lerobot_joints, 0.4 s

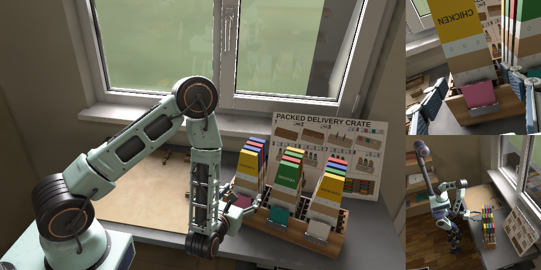R joints 44 57 -29 136 132 99 9, 372 -353 156, 93 -26 -25, -27 -96 0, 97. Torso joints 383. Base. Camera -342 -384 846, 82 18 -55, 21 -98 -1
{"j1.pos": 44.4, "j2.pos": 56.9, "j3.pos": -28.6, "j4.pos": 136.2, "j5.pos": 132.0, "j6.pos": 99.0, "j7.pos": 9.0, "grip.pos": 70, "t1.pos": 382.5, "forward.pos": 0.0, "left.pos": 0.0, "turn_left.pos": 0.0}

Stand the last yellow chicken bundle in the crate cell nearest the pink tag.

{"j1.pos": 54.6, "j2.pos": 44.7, "j3.pos": -33.6, "j4.pos": 145.3, "j5.pos": 114.0, "j6.pos": 98.2, "j7.pos": 5.0, "grip.pos": 70, "t1.pos": 381.5, "forward.pos": -0.1, "left.pos": 0.1, "turn_left.pos": 0.0}
